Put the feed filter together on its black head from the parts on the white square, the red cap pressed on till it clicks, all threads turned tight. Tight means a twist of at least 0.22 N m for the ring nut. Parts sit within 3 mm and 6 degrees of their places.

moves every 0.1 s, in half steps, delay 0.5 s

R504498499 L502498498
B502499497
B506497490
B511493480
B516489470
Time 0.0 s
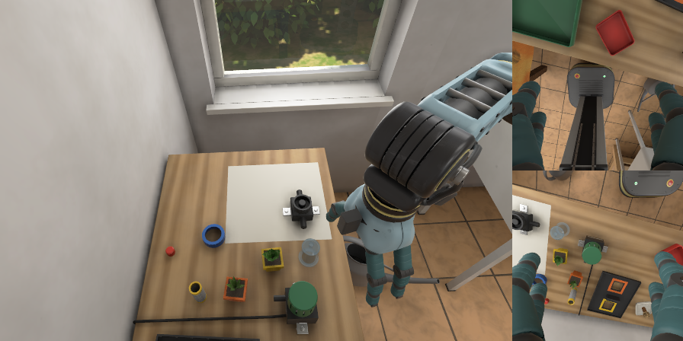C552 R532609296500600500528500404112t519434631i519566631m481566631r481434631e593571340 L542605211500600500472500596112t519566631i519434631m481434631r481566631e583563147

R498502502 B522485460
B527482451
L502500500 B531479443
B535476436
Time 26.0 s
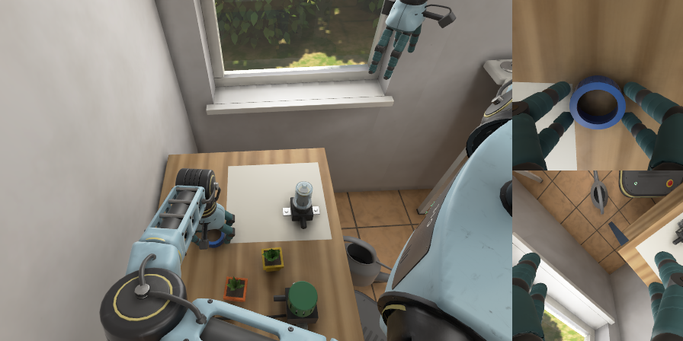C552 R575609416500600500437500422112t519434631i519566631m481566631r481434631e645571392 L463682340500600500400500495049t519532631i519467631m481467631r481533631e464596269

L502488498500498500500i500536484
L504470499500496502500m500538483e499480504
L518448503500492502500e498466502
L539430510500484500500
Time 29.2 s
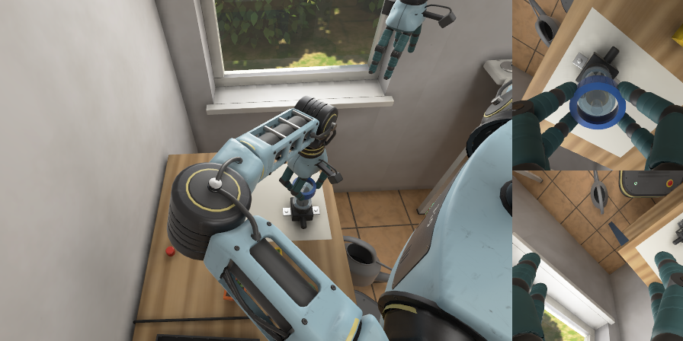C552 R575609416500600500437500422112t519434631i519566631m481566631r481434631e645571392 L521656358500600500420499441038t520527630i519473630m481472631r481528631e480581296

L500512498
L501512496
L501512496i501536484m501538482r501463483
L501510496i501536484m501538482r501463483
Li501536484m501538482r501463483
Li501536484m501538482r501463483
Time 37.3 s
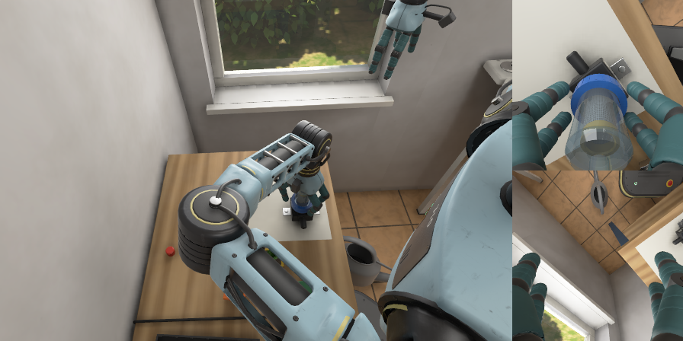C552 R575609416500600500437500422112t519434631i519566631m481566631r481434631e645571392 L521672358500600500586500449057t519537631i519464631m481463631r481537631e480594297

L500498498502356500500
L500498498500356500500
L500500498500356500500
L500500498500356500500
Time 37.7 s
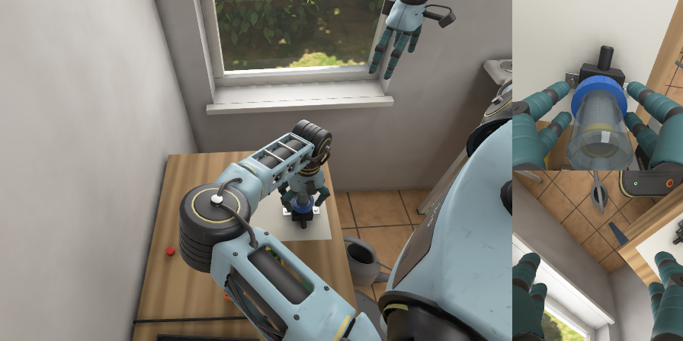C552 R575609416500600500437500422112t519434631i519566631m481566631r481434631e645571392 L520672358500600500596500530057t519537631i519464631m481463631r481537631e480594297

L500500498500358500500
L500498498500358500500e502494502
L500498498500358500500
L500498498502356500500
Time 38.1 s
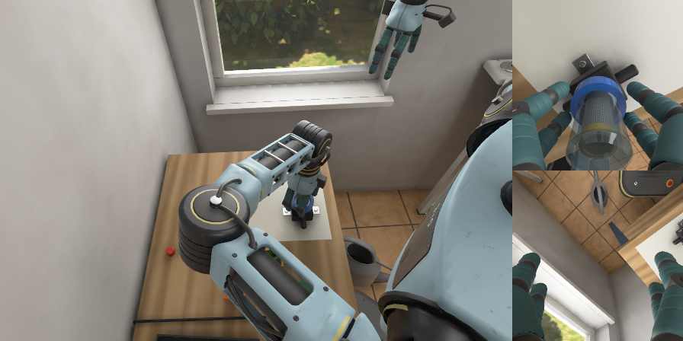C552 R575609416500600500437500422112t519434631i519566631m481566631r481434631e645571392 L521672358500600500543500590057t519537631i519464631m481463631r481537631e480594297

L501498496500356500500
L501498496500356500500
L501500496500356500500
L500500498500356500500
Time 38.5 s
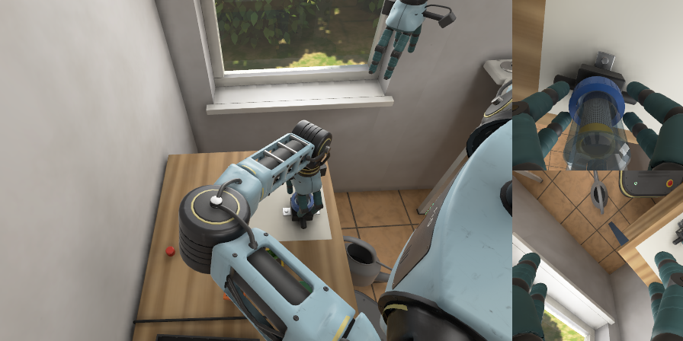C552 R575609416500600500437500422112t519434631i519566631m481566631r481434631e645571392 L520672358500600500462500593057t519537631i519464631m481463631r481537631e480594297

L500500498502356500500
L500498498502374500500
L501498496500402500500
L499498496500438498500
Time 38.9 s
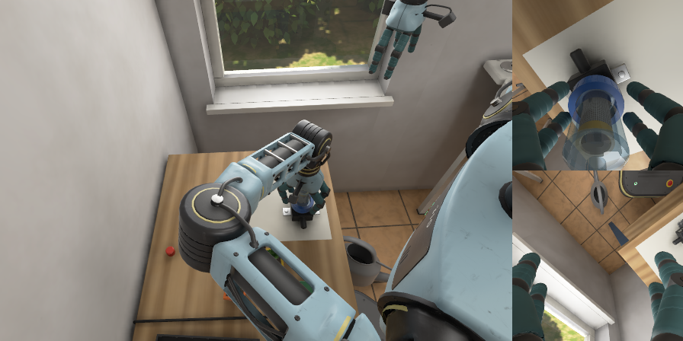C552 R575609416500600500437500422112t519434631i519566631m481566631r481434631e645572392 L521672358500600500406500534057t519537631i519464631m481463631r481537631e480593297

L500500498500468498500
L500500498
hold
hold
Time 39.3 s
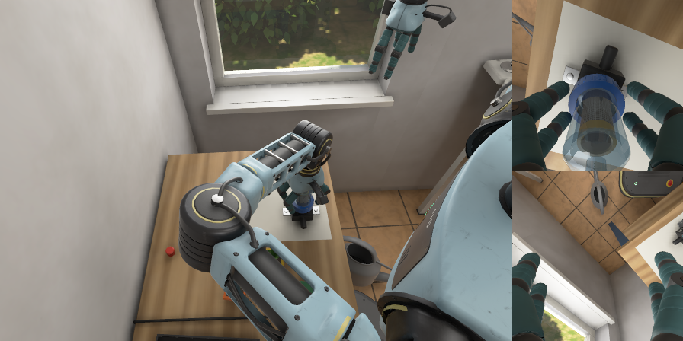C552 R575609416500600500437500422112t519434631i519566631m481566631r481434631e645572392 L521672358499600500409499458057t519537631i519464631m481463631r481537631e480593297

hold
L500498498500502500500t500488500i500512500m500512500r500488500
L500498498500504500500
L500498498500506500500t500488500i500512500m500512500r500488500
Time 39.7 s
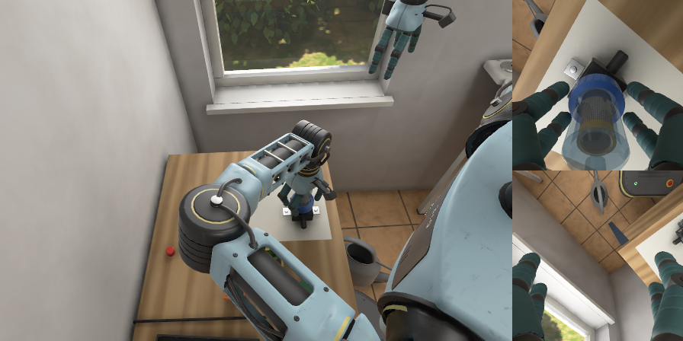C552 R575609416500600500437500422112t519434631i519566631m481566631r481434631e645572392 L521672358500600500420500441057t519537631i519464631m481463631r481537631e480594297

L501500496500506500500t500497499i500508498m500506498r500494498
L501500496500508500500t499487495i500524492m500521493r500480493
L501500496502518500500t499482494i500530489m500527490r500474490
L499498496502556500500t500480493i500533487m500530489r500471488
L499498496500600500500t500478493i500536485m500532487r500468487
L499498496500634502500t500476491i500539482m500536484r500465484
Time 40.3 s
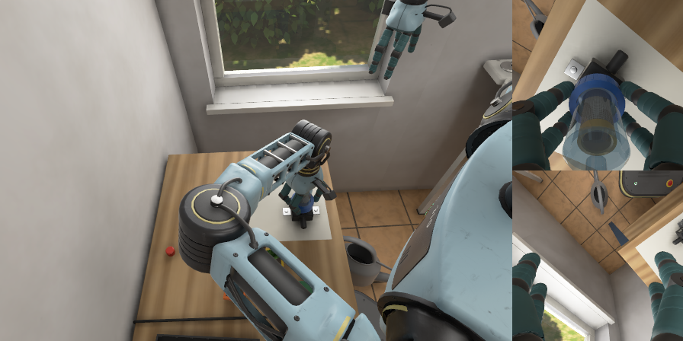C552 R575609416500600500437500422112t519434631i519566631m481566631r481434631e645572392 L521672358500600500419500442044t519529632i519469632m481470632r481529632e480594297

L499498496500648502500
L499498496500652502500t499477492
L499498496500654502500
L499498496500654502500
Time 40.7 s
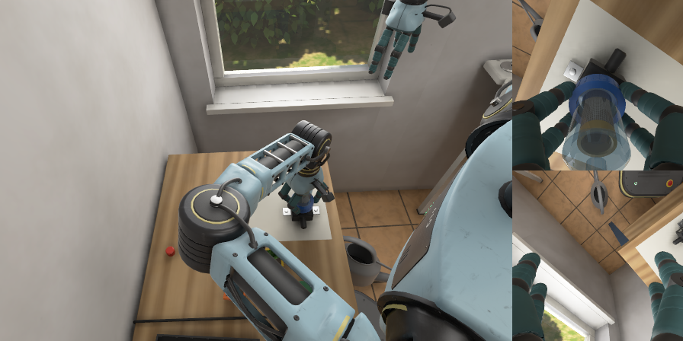C552 R575609417500600500437500422112t519434631i519566631m481566631r481434631e645572392 L521672358500600500412500452041t519528630i519471631m481472631r481527631e480594297

L497498495500654500500
L497498495502654500500e502494502
L497498495502654500500
L497498495502654502500
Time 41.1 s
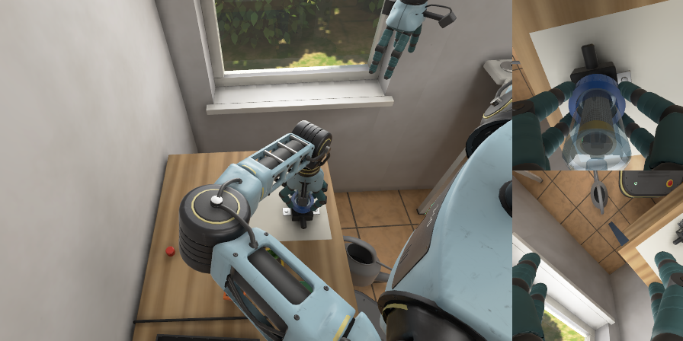C552 R575609417500600500437500422112t519434631i519566631m481566631r481434631e645571392 L521672358500600500404500529040t520527630i519471631m481472631r481527631e480594297

L496498497502652502500
L494498497502652502500
L494498497500654500500
L494498499500654500500
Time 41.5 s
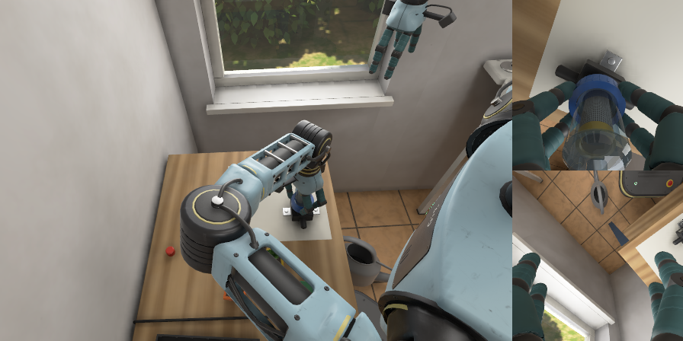C552 R575609417500600500437500422112t519434631i519566631m481566631r481434631e645571392 L521672358501600500462501593040t520527630i519471631m481472631r481527631e480594297

L494498499500654500500
L496498499502652500500
L496498499502654500500
L496498499502654500500
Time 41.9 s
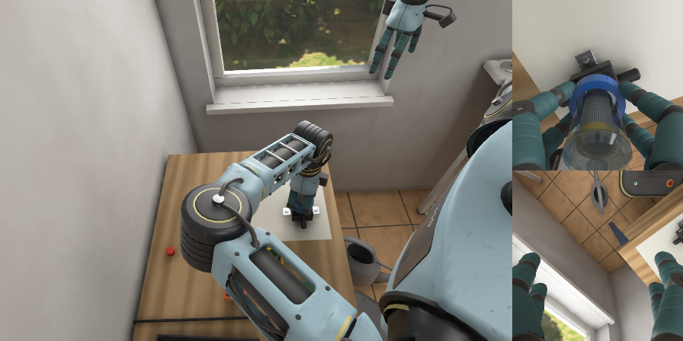C552 R575609416500600500437500422112t519434631i519566631m481566631r481434631e645571392 L521673358500600500547500588040t520528630i519471631m481473631r481527631e480594297

L496498499500654500500
L498498500500652500500
L498498500500652500500
L498498500500654500500
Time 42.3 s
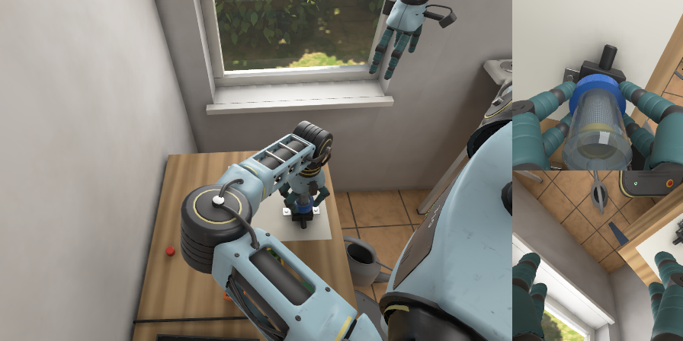C552 R575609416500600500437500422112t519434631i519566631m481566631r481434631e645571392 L521673358500600499598500519040t520528630i519471631m481473631r481527631e480594297

L498498500500654500500
L498498500500654500500
L500498498500646500500e502494502
L500498498500604500500
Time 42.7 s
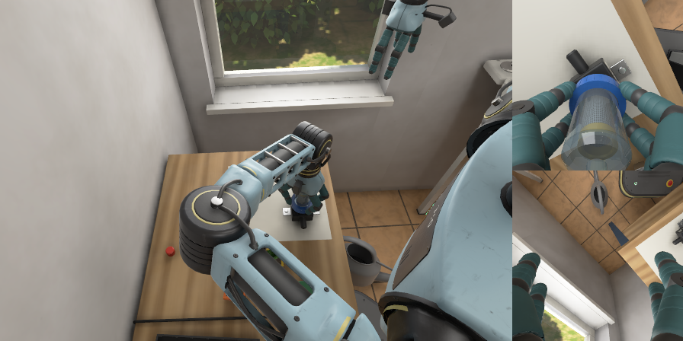C552 R575609416500600500437500422112t519434631i519566631m481566631r481434631e645571392 L521673358500600500577500436040t520528630i519471631m481473631r481527631e480594297

L500496498500556500500
hold
hold
hold
